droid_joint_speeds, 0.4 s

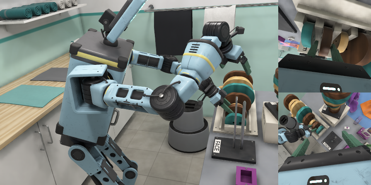R joints 110 35 -51 86 -100 93 7, 612 -182 377, 44 37 -82, 64 -77 0, 110. L joints 91 17 -82 82 33 -62 59, 656 16 76, 68 -19 -71, 27 96 0, 42. Torso joints 447. Base. Camera 340 -1202 765, -11 90 -42, 99 7 -10

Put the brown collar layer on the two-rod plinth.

[0.00, 0.00, 0.00, 0.00, 0.00, 0.00, 0.00, 0.00, 0.02, 0.01, 0.02, 0.02, 0.02, -0.03, -0.01, 1.00, 0.000, 0.000, 0.000, 0.000]
